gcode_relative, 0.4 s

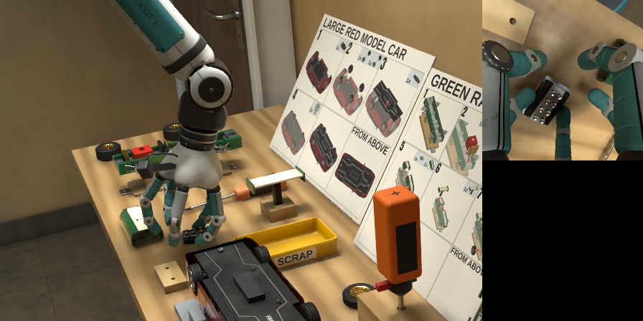R 442 -68 40, -31 5 -95, 46 88 -10, 61, tips 0 -39 146, 36 -12 146, 22 31 146, -22 32 146, -38 -13 146. Base. Camera 218 -1226 628, 26 89 -38, 94 -32 -11

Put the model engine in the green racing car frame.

G91 G1 X2.3 Y4.4 Z23.1 A0.0 B0.0 C0.3 S61.0
M100 (index) 1.4 0.0 -0.1
M100 (ring) -1.4 0.8 0.4
